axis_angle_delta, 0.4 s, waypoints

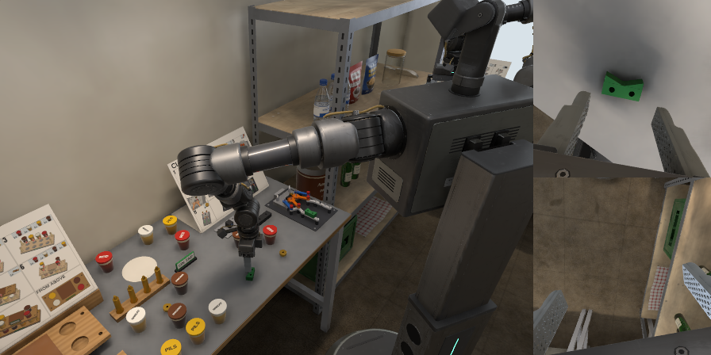R 400 -301 476, 0 0 -100, 63 78 0, 110. L 253 492 74, 0 -1 -100, 89 -46 0, 59. Base. Camera -588 713 983, 79 -27 -55, -33 -95 -1

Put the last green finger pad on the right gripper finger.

right position: -0.1 0.0 0.0
left position: 0.1 -0.1 -5.6; rotation: 0.24 -0.56 -0.79 0.2
base: 0.0 0.0 0.0
